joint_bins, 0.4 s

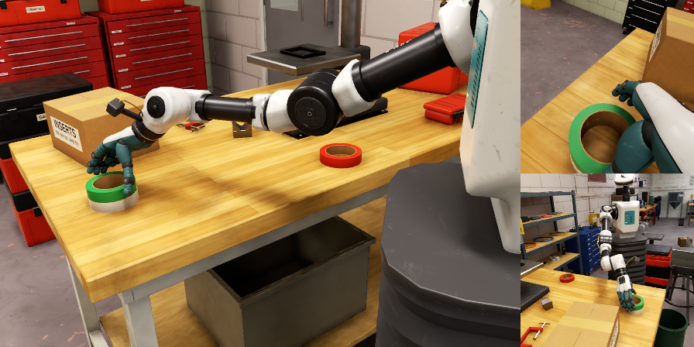R joints 53 14 34 -157 43 -163, 737 -237 47, 23 37 -90, 89 -45 4, 96, tips 15 -24 116, 21 118 117, 4 119 118, -13 119 115, -28 114 95. Torso joints 420. Camera 138 542 490, 28 -86 -43, -96 -29 -4

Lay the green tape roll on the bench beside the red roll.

129 127 126 128 126 128 255 128 141 134 128 114 134 128 115 132 128 115 132 128 115 137 128
